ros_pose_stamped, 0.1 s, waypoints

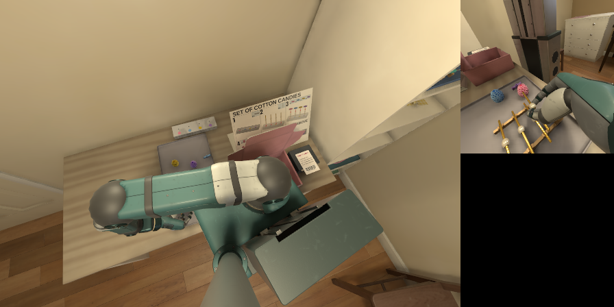R 186 256 56, 37 -64 -67, -91 -39 -13, 3, tips 15 33 124, 16 59 126, 6 44 66. Base. Head -30 66. Camera -8 144 943, 36 -20 -91, -49 -87 0
pose: {position: {x: 0.1858, y: 0.2561, z: 0.0563}, orientation: {x: 0.748, y: -0.526, z: 0.367, w: 0.170}}
gripper: {position: 0.0031}
thumb: {thumb_x: 0.0152, thumb_y: 0.0334, thumb_z: 0.1244}
index: {index_x: 0.0163, index_y: 0.0592, index_z: 0.1257}
middle: {middle_x: 0.0063, middle_y: 0.0437, middle_z: 0.0660}
base: {forward: 0.0000, left: 0.0000, turn_left: 0.000}
head: {pan: -0.515, tilt: 1.148}

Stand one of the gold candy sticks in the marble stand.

pose: {position: {x: 0.2464, y: 0.2314, z: 0.0878}, orientation: {x: 0.670, y: -0.648, z: 0.337, w: 0.130}}
gripper: {position: 0.0005}
thumb: {thumb_x: 0.0156, thumb_y: 0.0386, thumb_z: 0.1230}
index: {index_x: 0.0169, index_y: 0.0540, index_z: 0.1242}
middle: {middle_x: 0.0062, middle_y: 0.0437, middle_z: 0.0666}
head: {pan: -0.512, tilt: 1.143}
